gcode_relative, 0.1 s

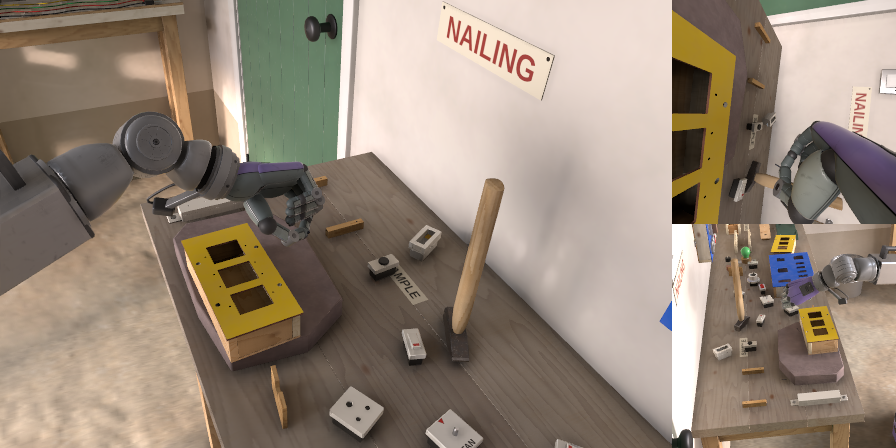R 794 115 151, 40 -65 -65, 85 52 0, 0, tips 18 43 103, 20 52 102, 7 35 80, -8 30 72, -18 31 65. Base. Camera 569 -379 601, 37 70 -62, 90 -44 3

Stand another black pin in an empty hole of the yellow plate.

G91 G1 X-1.9 Y-0.6 Z-1.6 A-1.5 B-1.2 C0.0 S0.0
